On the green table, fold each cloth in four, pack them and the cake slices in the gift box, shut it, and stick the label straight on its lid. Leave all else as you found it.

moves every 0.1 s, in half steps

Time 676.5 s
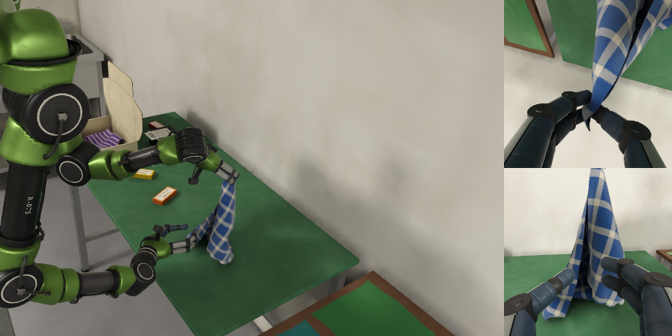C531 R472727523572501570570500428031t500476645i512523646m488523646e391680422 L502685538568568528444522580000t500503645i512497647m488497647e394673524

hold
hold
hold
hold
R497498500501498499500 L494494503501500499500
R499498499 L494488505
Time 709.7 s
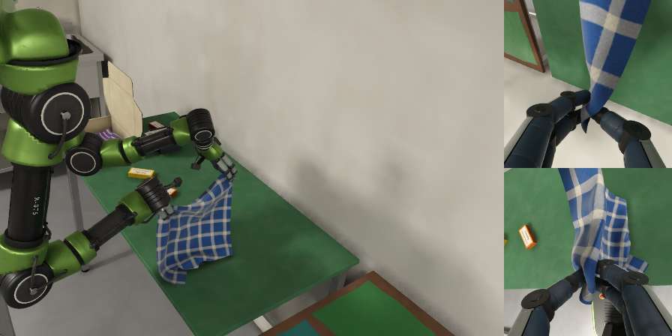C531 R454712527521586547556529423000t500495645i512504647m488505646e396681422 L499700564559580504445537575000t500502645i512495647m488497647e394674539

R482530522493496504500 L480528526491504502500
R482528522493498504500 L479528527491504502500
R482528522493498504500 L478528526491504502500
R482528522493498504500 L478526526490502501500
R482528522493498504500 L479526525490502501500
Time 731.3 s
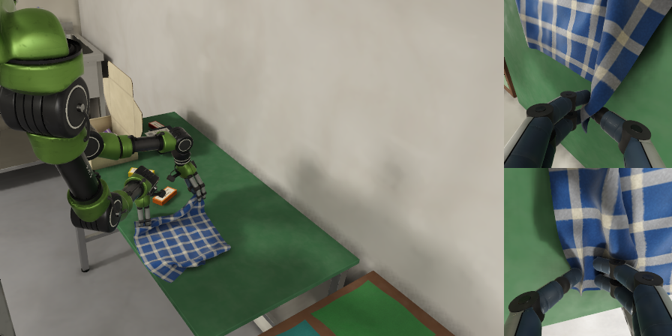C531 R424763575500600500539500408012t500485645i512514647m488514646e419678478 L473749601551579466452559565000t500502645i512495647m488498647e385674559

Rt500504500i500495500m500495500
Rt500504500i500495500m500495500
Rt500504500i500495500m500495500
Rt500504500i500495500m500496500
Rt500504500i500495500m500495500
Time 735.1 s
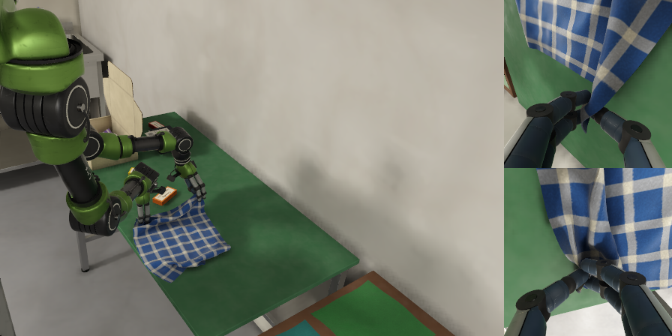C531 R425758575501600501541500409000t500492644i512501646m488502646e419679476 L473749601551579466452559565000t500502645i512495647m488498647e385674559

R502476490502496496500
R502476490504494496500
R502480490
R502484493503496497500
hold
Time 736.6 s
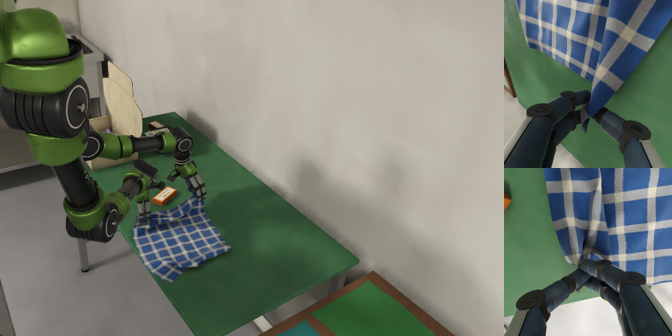C531 R426753573504600503544501410000t500492644i512501646m488502646e418680472 L473749601551579466452559565000t500502645i512495647m488498647e385674559

R484502515 L488498514
R481504520499496501500 L486500518
R476508524497496503500 L484500520
R476508527 L482502522
R476510524498498504500 L482502522
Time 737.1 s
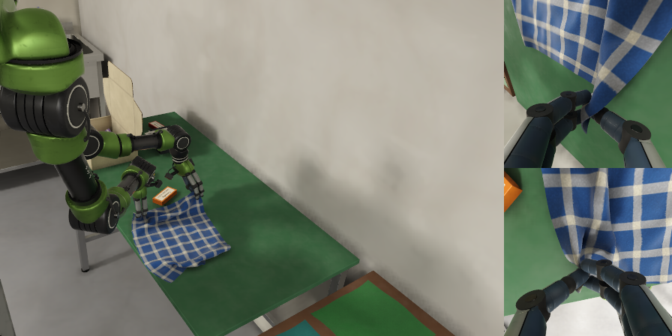C531 R422755577503600501546500411000t500492644i512501646m488502646e418678478 L471749605551579466452559565000t500502645i512495647m488498647e384674560

R476510524500498503500 L484502520
R476512522500496503500 L482502519
R478514523499496501500 L484504518
R481518520 L485504516
R482520519499498501500 L487506515
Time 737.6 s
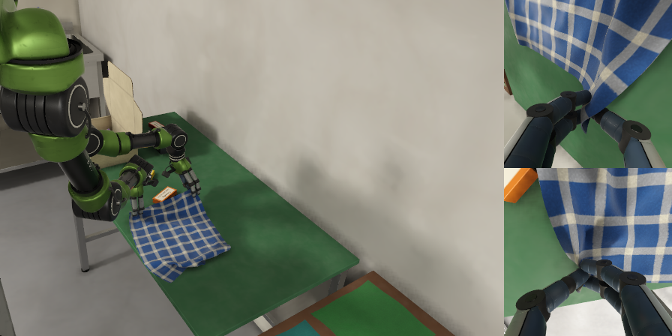C531 R417758583501600500548499412000t500492644i512501646m488502646e418675486 L467750610551579466452559565000t500502645i512495647m488498647e384674562

R487518515 L490504512
R490516509 L493504507
hold
hold
L499498499
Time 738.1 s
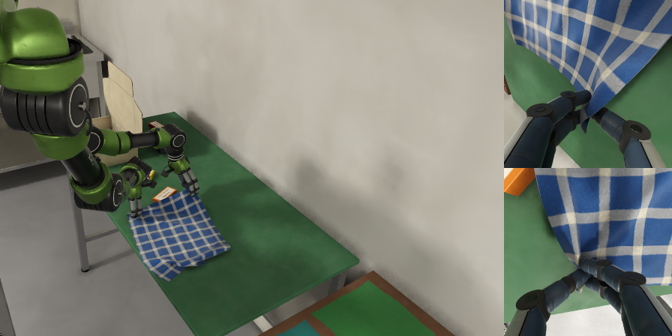C531 R415761586500600499549499413000t500492644i512501646m488502646e417672491 L466752612551579466452559565000t500502645i512495647m488498647e384674563

hold
hold
R499500499
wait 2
R500500497
hold
R500502497
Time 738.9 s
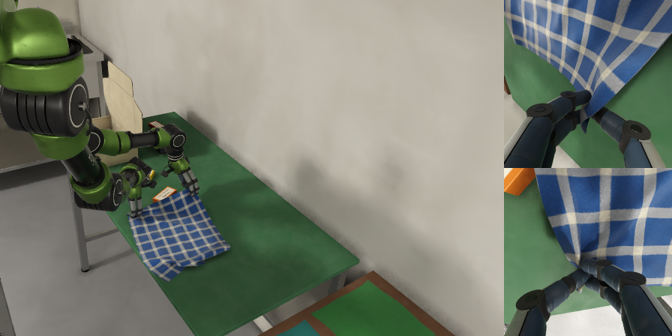C531 R415762586500600500549500413000t500492644i512501646m488502646e417672491 L466752612551579466452559565000t500502645i512495647m488498647e384673563

hold
hold
R499500496
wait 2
Rt500521488i500484491m500484491
Rt500502497i500504498m500503498
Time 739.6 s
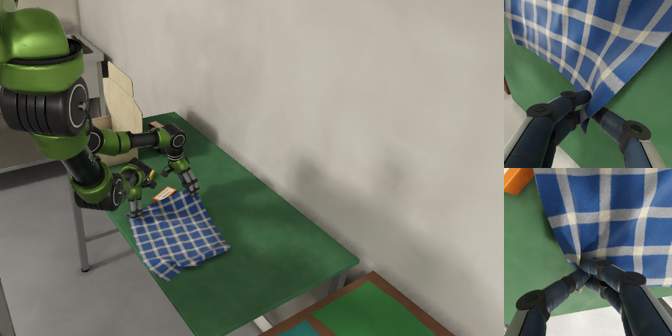C531 R415762586500600500549500413000t500492644i512501646m488502646e417672491 L466752612551579466452559565000t500502645i512495647m488498647e384673563

Rt500480501i500526501m500524501
Rt500474502i500533501m500530501
Rt500472502i500530501m500528501
Rt500485501m500517500
Ri500507500
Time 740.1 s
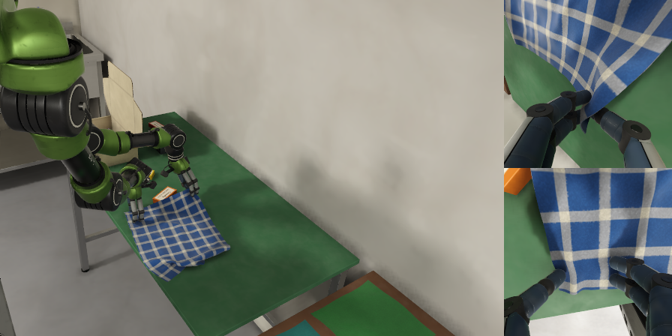C531 R415762586500600500549499413054t500464645i512535646m488534646e417672491 L466752612551579466452559565000t500502645i512495647m488498647e384673563

Rm500503500
hold
R500500497
R500502497
hold
R500502497
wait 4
R500500497
hold
hold
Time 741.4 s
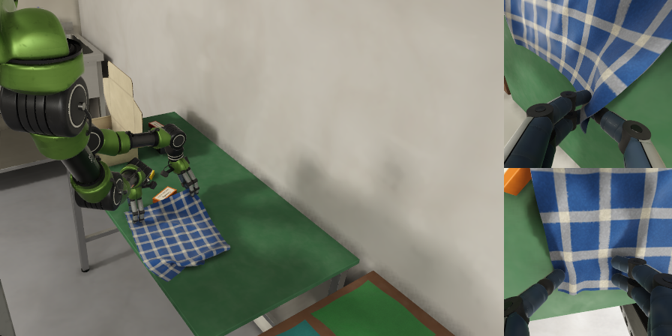C531 R415763586500600500549500413055t500463646i512536647m488535646e417672491 L466752612551579466452559565000t500502645i512495647m488498647e384673564

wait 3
R499502496i500499499
R499504496
hold
R499506496
Ri500501501
hold
R499504496t500499500
hold
Rm500499501
hold
hold
Rt500505500i500495500m500495500
hold
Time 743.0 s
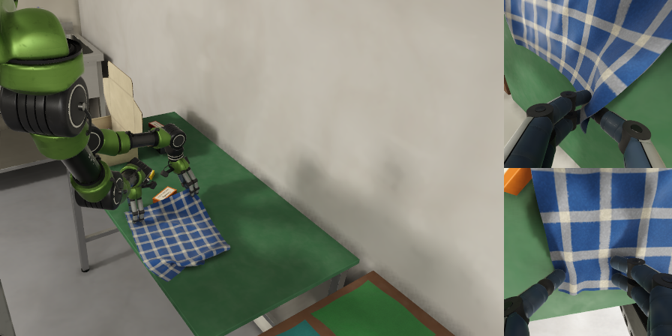C531 R415763586500600500549499413052t500465645i512533647m488534647e417671492 L466752612551579466452559565000t500502645i512495647m488498647e384673564

Ri500495500m500495500
Rt500505500i500495500m500495500
Ri500495500m500495500
Rt500505500i500495500m500495500
Rt500504500i500495500m500495500
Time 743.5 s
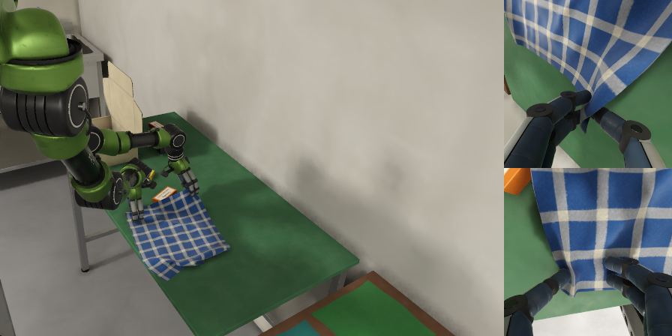C531 R415763586500600500549500413040t500471645i512527647m488528646e417671492 L466752612551579466452559565000t500502645i512495647m488498647e384673564

R500506494t500504500i500495500m500495500
Rt500504500i500495500m500495500
Rt500504500i500495500m500495500
R500504494t500504500i500495500m500496500
Rt500504500i500495500m500496500
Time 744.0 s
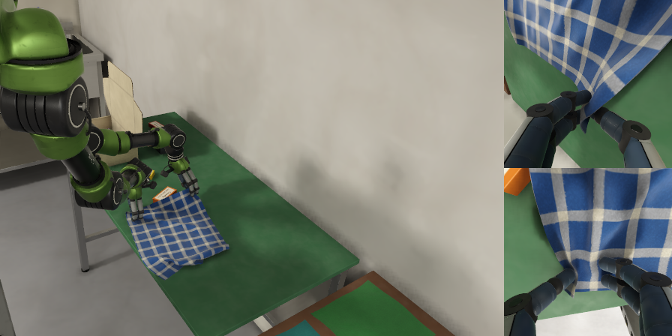C531 R415763586500600500549500413029t500476645i512521646m488522646e417671492 L466752612551579466452559565000t500502645i512495647m488498647e384673564

Rt500504500i500495500m500496500
R499506496t500504500i500495500m500496500
Rt500504500i500495500m500496500
Ri500496500m500496500
Rt500503501i500496501m500496501
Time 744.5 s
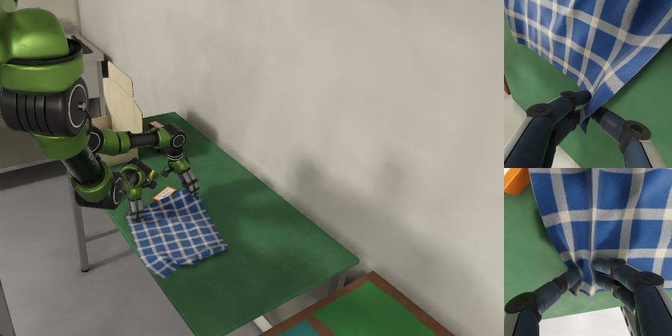C531 R415763586500600500549500413016t500482645i512514646m488516646e417671492 L466752612551579466452559565000t500502645i512495647m488498647e384673564

R500504494t500503501i500496501
Rt500503501i500496501m500496501
Rt500504500i500494500m500495500
Rt500505500i500494500m500495500
Rt500505500i500494500m500495500
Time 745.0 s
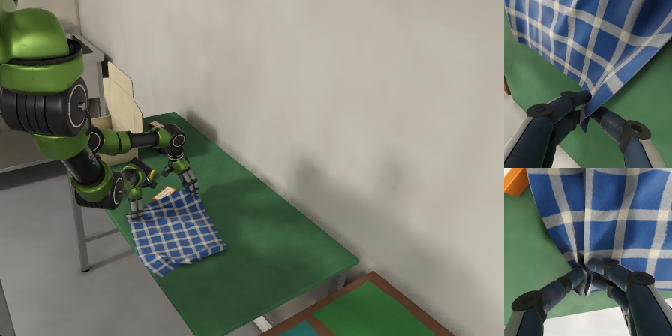C531 R415763586500600500549500413006t500486645i512508647m488511647e417671492 L466752612551579466452559565000t500502645i512495647m488498647e384673564

Rt500505500i500494500m500495500
Rt500505500i500494500m500495500
Rt500505500m500494500
Rt500501500m500494500
Rt500500499i500498499m500493499
R499506493t500510496i500491496m500492496
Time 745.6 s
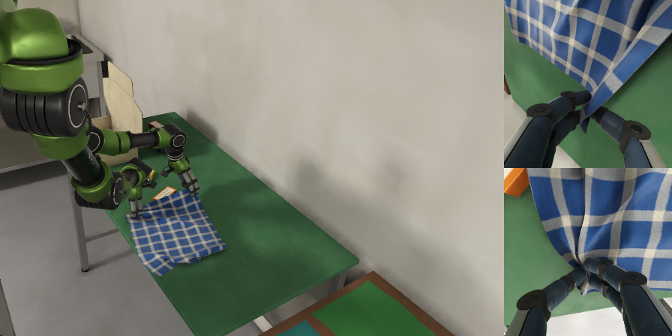C531 R415762586500600500549500413000t500488646i512504648m488506648e417671492 L466752612551579466452559565000t500502645i512495647m488498647e384673564

Rt500522489i500483491m500485492
R497504494t500531482i500476486m500478487
Rt500531482i500476486m500477487
R497504494t500530482
hold
R499506496
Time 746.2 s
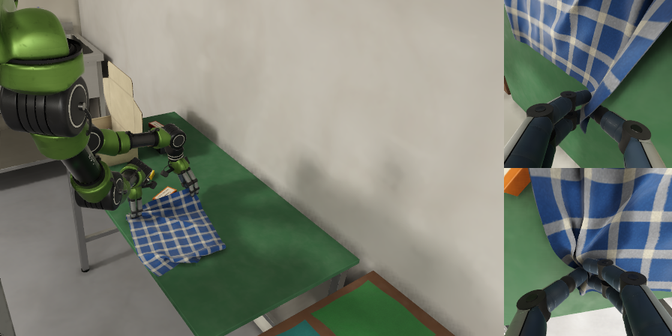C531 R415762586500600500549500413000t500490645i512502647m488505647e417671492 L466752612551579466452559565000t500502645i512495647m488498647e384673563

hold
hold
hold
hold
hold
R499504496
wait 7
R499506496
hold
hold
R499496493503500500500 L500490497503504500500
R500486492504498502500 L501480499504506502500
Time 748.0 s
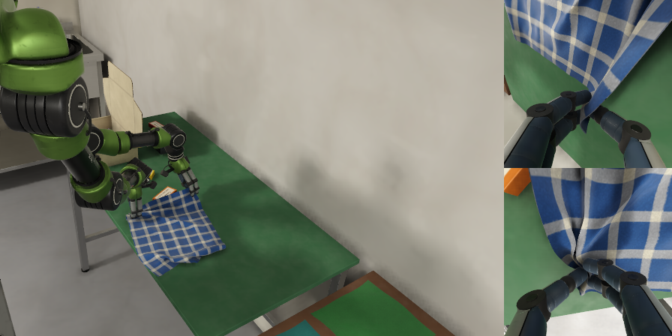C531 R415762586500600500549500413000t500491645i512502647m488505647e417671492 L466751612550579466452558566000t500502645i512495647m488498647e384673563

R502470487508496500500 L501466499506508500500
R503454486510494499500 L502456496507510502500
R507448478511496501500 L503450492510512502500
R508446473511498501500 L503448486511510503500
R511452468511502503500 L507450478511508503500
